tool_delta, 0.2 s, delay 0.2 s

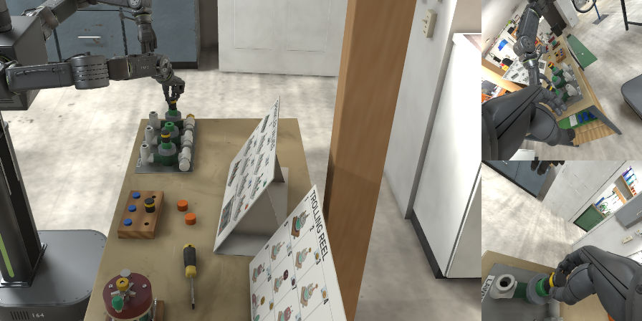R -239 870 1655, 0 100 -1, 43 1 90, 21, tips 13 21 104, 20 54 105, 5 54 105, -9 36 47, -18 35 43. L -358 792 1858, 1 100 0, -29 0 96, 31, tips 13 -17 105, 20 -61 105, 6 -61 105, -9 -34 55, -18 -32 50. Base. Camera 995, 0 56 83, 100 -1 0

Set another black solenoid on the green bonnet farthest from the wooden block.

R498500501499501599485t503519495i498490497m500493497r500499501l500500500 L499501501500500500500t500500500i500501500m500500500r500500499l500500500 B500500500
